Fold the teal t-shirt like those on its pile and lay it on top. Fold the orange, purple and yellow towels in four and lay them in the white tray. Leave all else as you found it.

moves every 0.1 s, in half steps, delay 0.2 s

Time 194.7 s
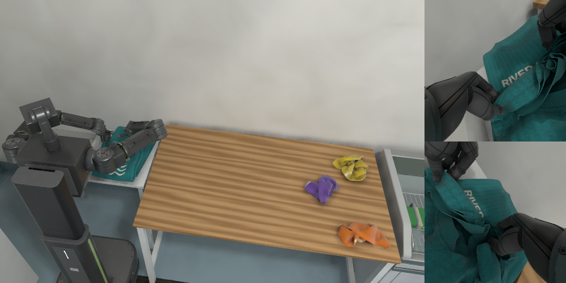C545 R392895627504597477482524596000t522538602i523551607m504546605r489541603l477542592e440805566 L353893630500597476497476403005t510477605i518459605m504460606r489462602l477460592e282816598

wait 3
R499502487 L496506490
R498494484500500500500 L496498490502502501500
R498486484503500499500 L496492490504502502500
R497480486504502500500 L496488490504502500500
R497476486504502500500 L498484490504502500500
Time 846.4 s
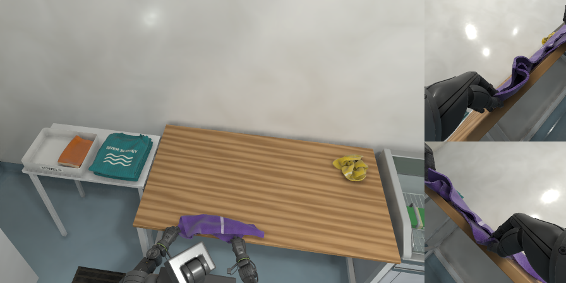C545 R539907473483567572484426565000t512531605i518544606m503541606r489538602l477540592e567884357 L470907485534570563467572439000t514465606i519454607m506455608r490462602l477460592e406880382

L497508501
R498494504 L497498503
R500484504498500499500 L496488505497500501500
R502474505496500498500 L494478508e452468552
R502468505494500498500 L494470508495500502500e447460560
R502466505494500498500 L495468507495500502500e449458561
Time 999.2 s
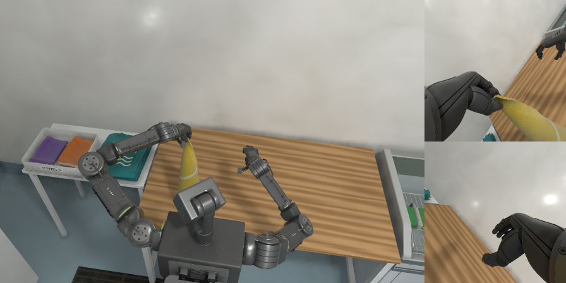C545 R551813533495590544489456589044t512511604i517568606m503568605r490568602l477570592e595814439 L481776526512597521450524416001t512468605i518452606m503456605r489460603l477458592e393750461

hold
hold
hold
hold
hold
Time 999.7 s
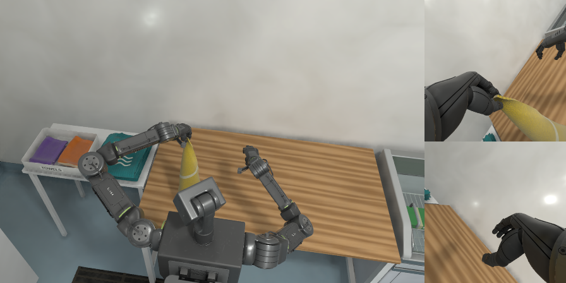C545 R551813533495590544489456589044t512511604i517568606m503568605r490568602l477570592e595814439 L481776526512597521450524416001t512468605i518452606m503456605r489460603l477458592e393750461

hold
hold
hold
hold
hold
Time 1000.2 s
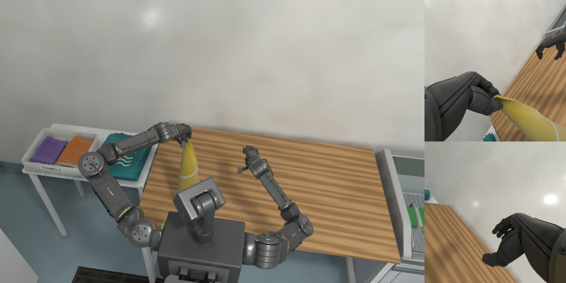C545 R551813533495590544489456589044t512511604i517568606m503568605r490568602l477570592e595814439 L481776526512597521450524416001t512468605i518452606m503456605r489460603l477458592e393750461

hold
hold
hold
hold
hold
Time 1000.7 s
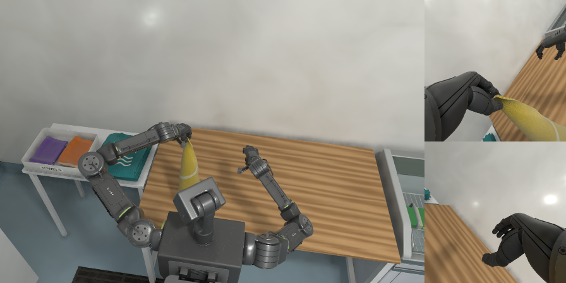C545 R551813533495590544489456589044t512511604i517568606m503568605r490568602l477570592e595814439 L481776526512597521450524416001t512468605i518452606m503456605r489460603l477458592e393750461

hold
hold
hold
hold
hold
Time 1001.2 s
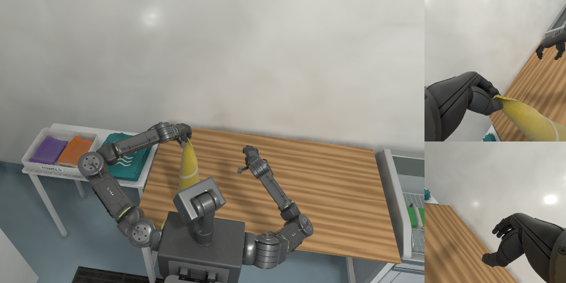C545 R551813533495590544489456589044t512511604i517568606m503568605r490568602l477570592e595814439 L481776526512597521450524416001t512468605i518452606m503456605r489460603l477458592e393750461

hold
hold
hold
hold
hold
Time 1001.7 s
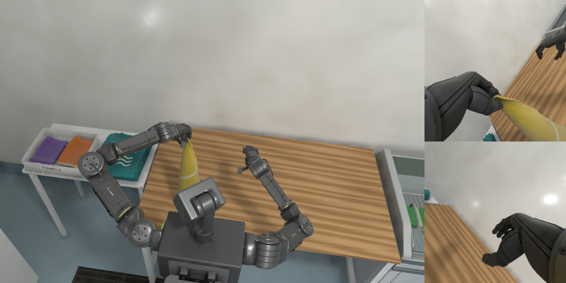C545 R551813533495590544489456589044t512511604i517568606m503568605r490568602l477570592e595814439 L481776526512597521450524416001t512468605i518452606m503456605r489460603l477458592e393750461

hold
hold
hold
hold
hold
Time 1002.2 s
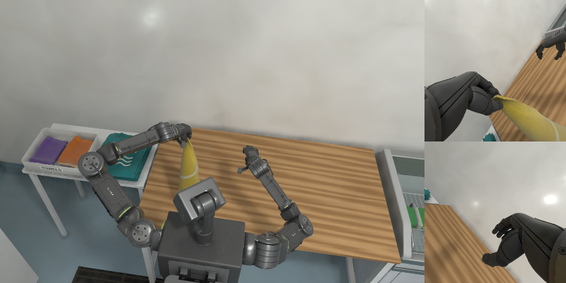C545 R551813533495590544489456589044t512511604i517568606m503568605r490568602l477570592e595814439 L481776526512597521450524416001t512468605i518452606m503456605r489460603l477458592e393750461

Rt500496500i500504500m500504500r500504500l500505500
R495502496499500502500 L496500498500502500500
R495504496t500496500r500504500 L497500497502504501500
R494506493498498504500 L498500495502506501500
R492510492496496505500 L499500493503508499500
R491514490494496508500 L499498493504510500500
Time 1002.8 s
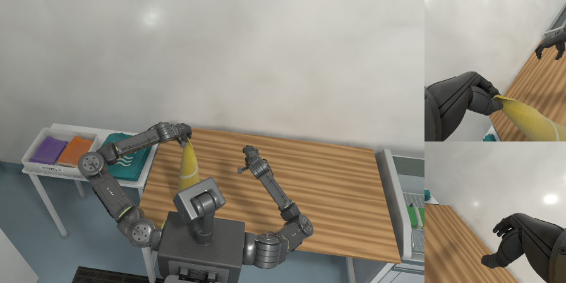C545 R551813533494590544489456589051t512508604i517571606m503571605r490572602l477575592e595815439 L481775526512597521450524417001t512468605i518452606m503456605r489460603l477458592e393750461

R491516490494496510500 L501498492504512500500
R491516490493494512500 L501498492504514502500
R490518487493492512500 L502498490506518502500
R489522485489492515500 L502496490506520500500
R489526485489492517500 L503496488506522500500
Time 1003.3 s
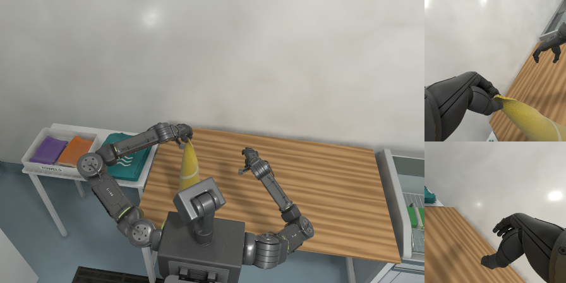C545 R550815531488591540489458590052t512507604i517572606m503572605r489572602l477575592e595815438 L482775525513597522444526421001t512468605i518452606m503456605r489460603l477458592e393751461

R487526484489492517500 L503496488508522501500
R485526483488490519500 L504496486508524501500
R486530481487490521500 L504496486508526501500
R485532479486490522500 L504494484508528501500
R485534479486490522500 L504494484510530502500
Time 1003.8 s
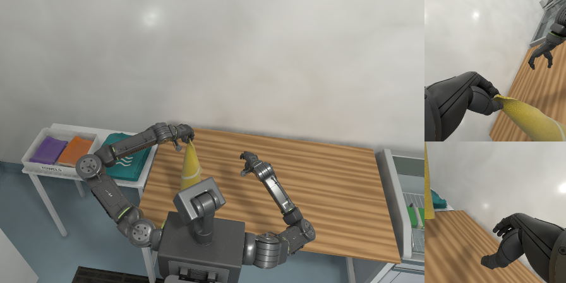C545 R548820528475591532488464592052t512507604i517572606m503572605r489572602l477575592e597817435 L484774523516596525433529432001t513468605i518452606m503457605r489460603l477458592e391752460

R486534477486488524500 L507494483510532502500
R484538476485488526500 L507494483510532502500
R484538476485486526500 L507494483510534502500
R482540475483486525500 L507494483510534502500e522492520
R482540475482486527500 L507492483512536503500
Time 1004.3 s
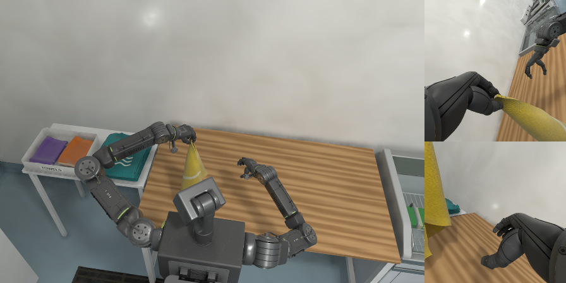C545 R545826524458588521486471595052t512507604i517572606m503572605r490572602l477575592e598819431 L486773520520594528420532450001t513468605i518452606m503457605r489460603l477458592e390754460

R482542475482488527500 L508494482512536503500
R480542474482486527500 L508494482513536501500
R480542474482486527500 L508494482513536501500
R480542474481486529500 L508494482512536503500
R480542474481486529500 L508494482512536503500
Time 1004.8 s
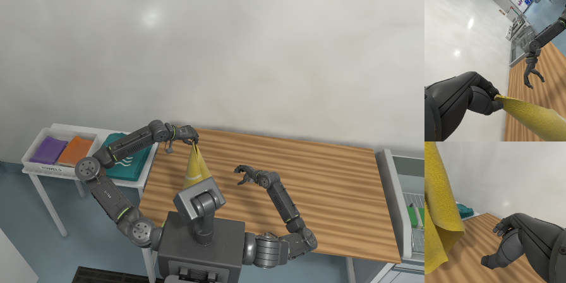C545 R542834519440580506482480596052t512507604i517572606m503572605r490572602l477575592e598821428 L489771517525592530409533474001t513468605i518452606m503457605r489460603l477458592e390756461

R480542474483486530500 L508492482510538502500
R481542473484486528500 L508492482510538502500
R480542474482488527500 L507492483511536500500
R480542474483488525500 L507494483513536501500
R482542475483488525500 L507494483512534503500e539492531
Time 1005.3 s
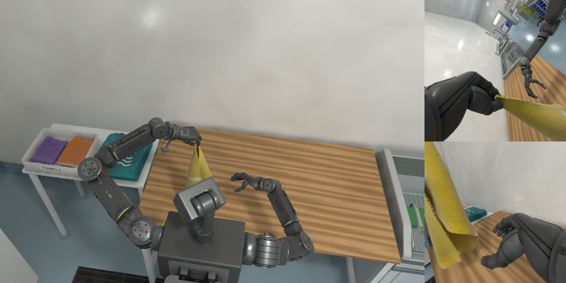C545 R538842513425566490476487596052t512507604i517572606m503572605r490572602l477575592e595826425 L491769513531590530405532501001t513468605i518452606m503457605r489460603l477458592e392760463

R482542475485486526500 L507494483512534503500e543490533
R482540475485486526500 L507494483510532502500e540488530
R481538477486488524500 L507494483510532502500
R481536477484488524500 L504496484508530501500
R481536479484490522500 L504496484508530501500
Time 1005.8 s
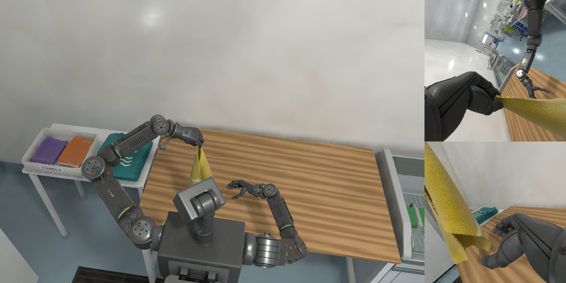C545 R535850508416549476469493595052t512507604i517572606m503572605r490572602l477575592e590831424 L494768510537588529408529526001t513468605i518452606m503457605r489460603l477458592e395761466

R484532480487490521500 L505496487508526501500
R485530483488490519500 L505496489508524501500
R485528483489490517500 L505496487508524501500
R485528483489492517500 L503496488508522501500
R487524484490492513500 L502496490506520502500
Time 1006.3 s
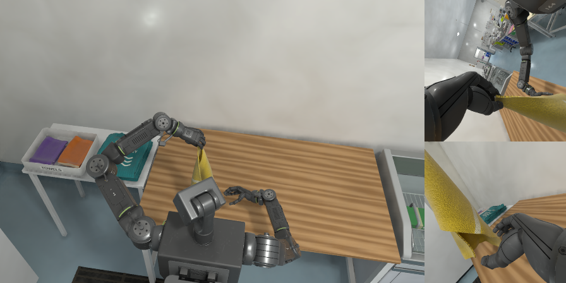C545 R532857504412532465462497593052t512507604i517572606m503572605r490572602l477575592e584834425 L496767507541587527415526546001t513468605i518452606m503457605r489460603l477458592e398762469

R489520485493494512500 L502496490506518502500
R490518487494494510500 L502498490504516502500
R490518487494494510500e500494511 L501498492504514500500
R491514490494496508500e505492513 L500500494504512500500
R492510492495496507500e509490510 L498500495
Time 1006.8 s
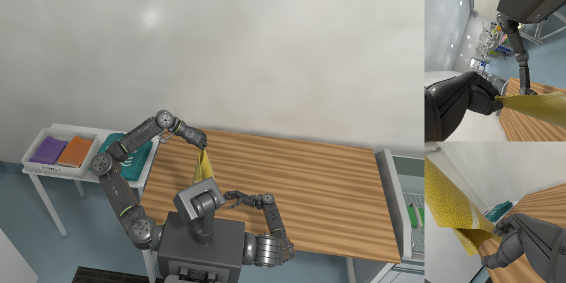C545 R530861501411520459458499591052t512507604i517572606m503572605r490572602l477575592e579836426 L498766506543587525422522558001t513468605i518452606m503457605r489460603l477458592e401762471

R496508494e505492509 L498500495502506501500
R496506494e504494506
Re503496503
hold
R496500498500500500500
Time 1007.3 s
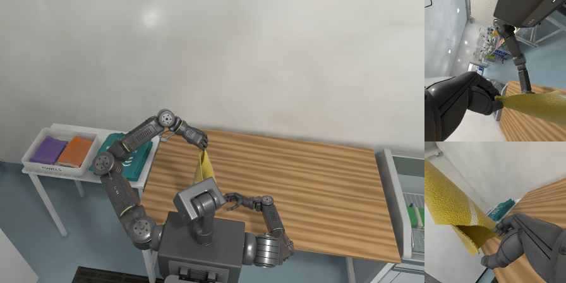C545 R529863500411515456456500590052t512507604i517572606m503572605r490572602l477575592e579835428 L498765505544586524425521563001t513468605i518452606m503457605r489460603l477458592e403762472

hold
hold
R497500497
hold
hold
L494504500
L492504499
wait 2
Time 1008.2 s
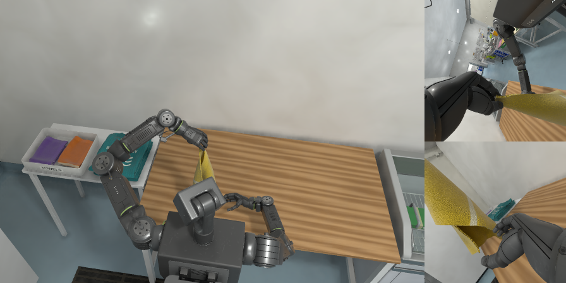C545 R529863500411514456456500590052t512507604i517572606m503572605r490572602l477575592e579835428 L498765505544586524426521563001t513468605i518452606m503457605r489460603l477458592e403762472

hold
hold
hold
hold
hold
hold
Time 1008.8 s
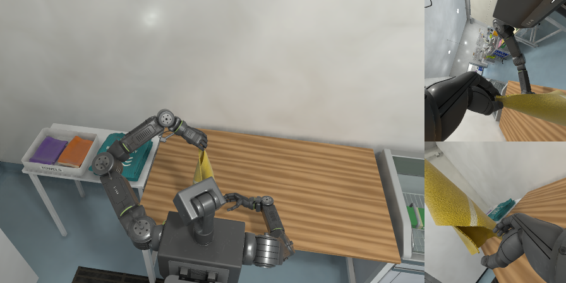C545 R529863500411514456456500590052t512507604i517572606m503572605r490572602l477575592e579835428 L498766505544586524426521563001t513468605i518452606m503457605r489460603l477458592e402762472

hold
hold
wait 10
R487504495
R477506493
R469508491
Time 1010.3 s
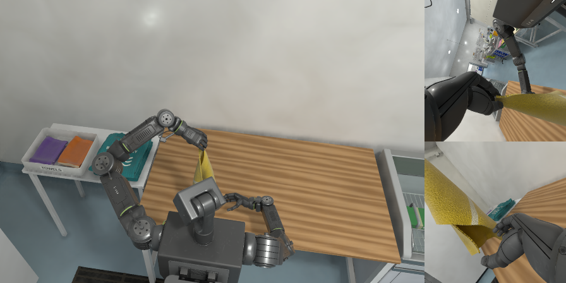C545 R529863500411514456456500590052t512507604i517572606m503572605r490572602l477575592e579835428 L498766505544586524426521563001t513468605i518452606m503457605r489460603l477458592e402762472

R466508492
R466510492
R466510492
R467508491
R467508491
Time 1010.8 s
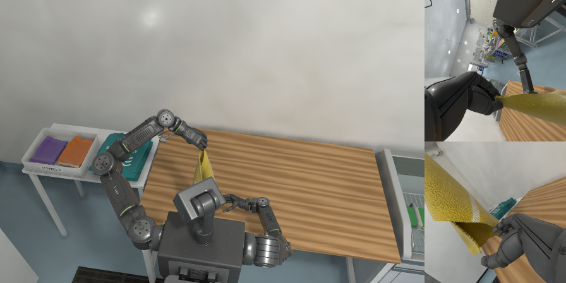C545 R523865498411514456455500590052t512507604i517572606m503572605r490572602l477575592e577837427 L498766505544586524426521563001t513468605i518452606m503457605r489460603l477458592e402762472

R465508490
R465510490
R465510490
R468508493
R476506494
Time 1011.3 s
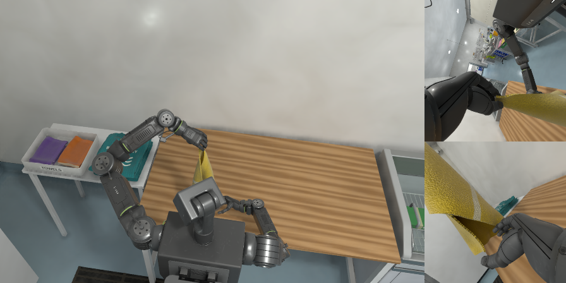C545 R517866497411514456455500590052t512507604i517572606m503572605r490572602l477575592e574838426 L498766505544586524426521563001t513468605i518452606m503457605r489460603l477458592e402762472

hold
hold
hold
hold
hold
